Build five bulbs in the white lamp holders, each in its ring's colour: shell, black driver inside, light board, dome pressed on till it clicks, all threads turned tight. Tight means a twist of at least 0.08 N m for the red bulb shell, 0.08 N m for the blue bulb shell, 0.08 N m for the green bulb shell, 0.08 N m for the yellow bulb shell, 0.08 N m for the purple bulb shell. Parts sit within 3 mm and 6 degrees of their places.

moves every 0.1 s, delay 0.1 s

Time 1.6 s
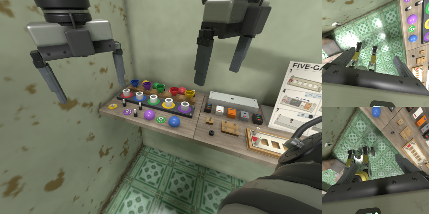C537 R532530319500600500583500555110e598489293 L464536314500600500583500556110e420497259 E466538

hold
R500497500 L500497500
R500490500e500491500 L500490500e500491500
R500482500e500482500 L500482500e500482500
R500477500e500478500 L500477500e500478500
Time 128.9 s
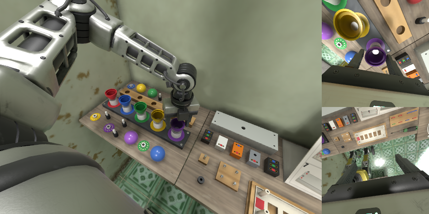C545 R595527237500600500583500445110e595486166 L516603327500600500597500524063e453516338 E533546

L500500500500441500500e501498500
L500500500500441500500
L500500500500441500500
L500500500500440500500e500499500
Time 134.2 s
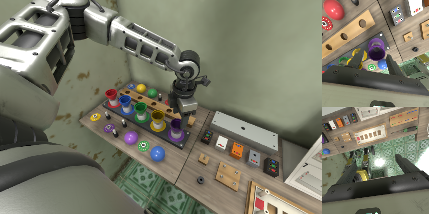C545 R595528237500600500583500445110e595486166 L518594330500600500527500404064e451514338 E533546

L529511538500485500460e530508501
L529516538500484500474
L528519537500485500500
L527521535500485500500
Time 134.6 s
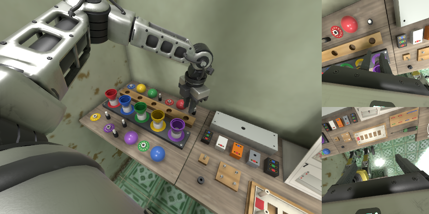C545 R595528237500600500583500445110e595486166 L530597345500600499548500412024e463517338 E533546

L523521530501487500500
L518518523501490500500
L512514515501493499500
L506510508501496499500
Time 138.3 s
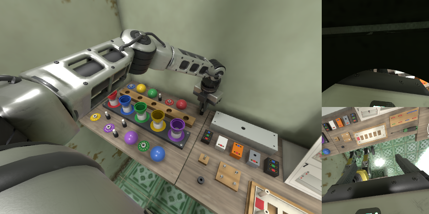C545 R595528237500600500583500445110e595486166 L552614360507600505566500425009e485533333 E533546

L488469489e482471507
L479465481e471465508
L472467474
L468472470
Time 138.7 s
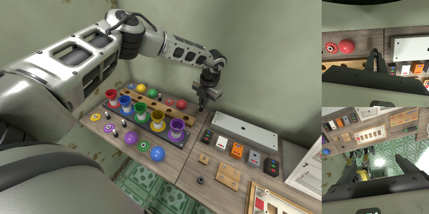C545 R595528237500600500583500445110e595486166 L547602355507600506566500425009e477522336 E533546

L466476468
L464480467
L463483466
L464486467
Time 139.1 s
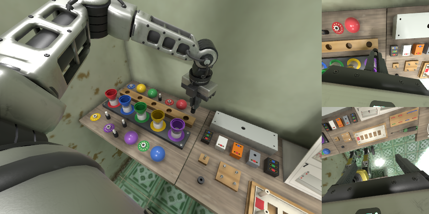C545 R595528237500600500583500445110e595486166 L532591342507600506566500425009e460512337 E533546

L469492471e473489496
L475498476
L484504485
L492508493
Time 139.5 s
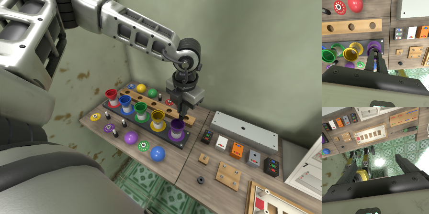C545 R595528237500600500583500445110e595486166 L519587329507600506566500425009e448508336 E533546

L497506497
hold
hold
hold
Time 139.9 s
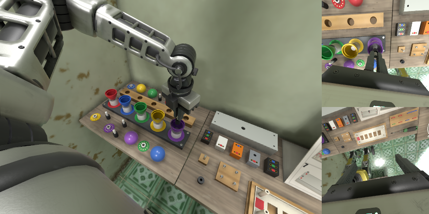C545 R595528237500600500583500445110e595486166 L516589327507600505566500425009e446508336 E533546

hold
L501506500
L501513500
L500518501
L500519501
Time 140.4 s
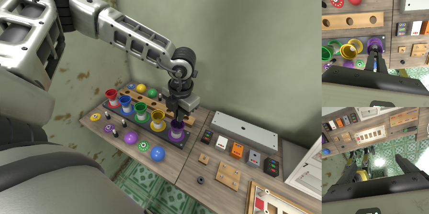C545 R595528237500600500583500445110e595486166 L517592327507600505566500425009e447510336 E533546

L500516500
L500513499
L500509500
L500506500
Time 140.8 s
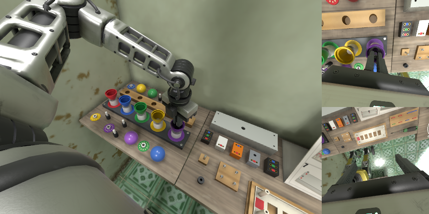C545 R595528237500600500583500445110e595486166 L517599327507600505566500425009e449513337 E533546

hold
L500501500
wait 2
L500501500500500500508
hold
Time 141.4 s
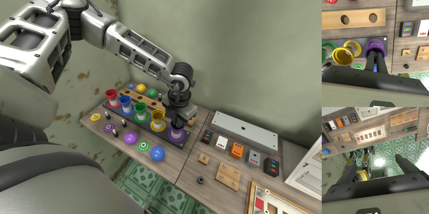C545 R595528237500600500583500445110e595486166 L517601327507600505566500425009e450514338 E533546

hold
hold
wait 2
L500489500
L499478502e495486496
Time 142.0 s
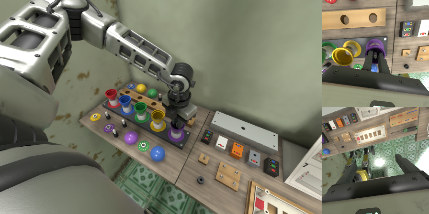C545 R595528237500600500583500445110e595486166 L517601327507600505566500425017e450514338 E533546

L497474510500498500500e490485495
L493478521499495501500
L489489536499493502500
L486500547499491501500
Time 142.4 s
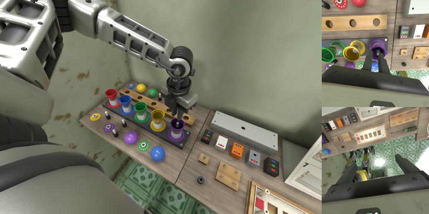C545 R595527237500600500583500445110e595486166 L515591332506600505569500427017e445509336 E533546

L485509551498490501500
L485514551498490502506
L485516550499491502500
L485517550499491501500
